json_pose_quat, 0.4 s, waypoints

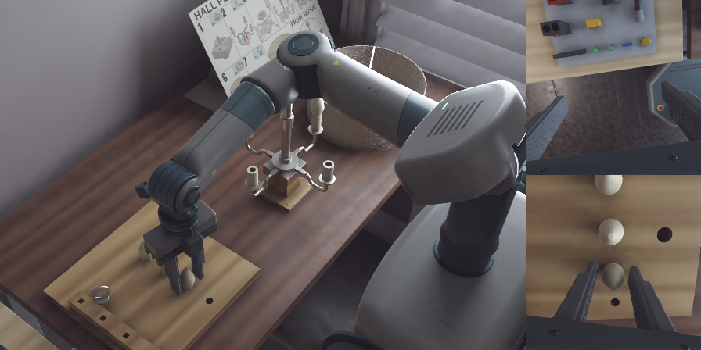R 527 9 44, 0 0 -100, -20 -98 0, 42. L 388 489 358, 0 0 -100, 0 -100 0, 128. Base. Camera -60 542 1127, 42 -56 -71, -79 -61 0
{"right": {"position": [0.527, 0.009, 0.044], "rotation": [0.000, 0.995, -0.098, -0.001], "gripper": 0.042}, "left": {"position": [0.388, 0.489, 0.358], "rotation": [0.001, 1.000, 0.001, -0.001], "gripper": 0.128}, "base": [0.000, 0.000, 0.000]}

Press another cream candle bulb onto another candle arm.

{"right": {"position": [0.527, 0.010, 0.043], "rotation": [0.002, 0.995, -0.100, -0.002], "gripper": 0.002}, "left": {"position": [0.387, 0.489, 0.358], "rotation": [0.001, 1.000, 0.001, 0.000]}}
